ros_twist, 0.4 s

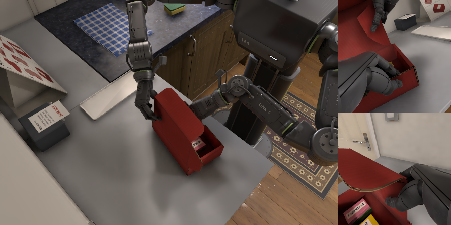R 551 -74 138, -16 69 -71, 98 22 0, 11, tips 13 26 104, 19 52 105, 5 48 103, -8 36 49, -19 35 44. L 419 -48 51, 4 -40 -92, -97 22 -14, 0, tips 14 -34 103, 20 -43 106, 5 -43 104, -8 -36 47, -18 -35 42. Base. Camera 886 275 841, -42 -39 -82, -70 71 2

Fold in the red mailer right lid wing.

right_twist: {linear: {x: -0.013, y: -0.014, z: 0.001}, angular: {x: 0.00, y: 0.00, z: 0.00}}
right_gripper: {position: 0.057}
right_thumb: {thumb_x: -0.001, thumb_y: -0.066, thumb_z: -0.001}
right_index: {index_x: 0.000, index_y: 0.062, index_z: -0.002}
right_middle: {middle_x: 0.000, middle_y: 0.060, middle_z: 0.004}
right_ring: {ring_x: 0.000, ring_y: -0.001, ring_z: 0.011}
right_little: {little_x: 0.001, little_y: -0.003, little_z: 0.009}
left_twist: {linear: {x: 0.000, y: 0.000, z: 0.000}, angular: {x: 0.00, y: 0.00, z: 0.00}}
left_gripper: {position: 0.000}
left_thumb: {thumb_x: 0.000, thumb_y: 0.000, thumb_z: 0.000}
left_index: {index_x: 0.000, index_y: 0.000, index_z: 0.000}
left_middle: {middle_x: 0.000, middle_y: 0.000, middle_z: 0.000}
left_ring: {ring_x: 0.000, ring_y: 0.000, ring_z: 0.000}
left_little: {little_x: 0.000, little_y: 0.000, little_z: 0.000}
cmd_vel: {linear: {x: 0.000, y: 0.000}, angular: {z: 0.000}}
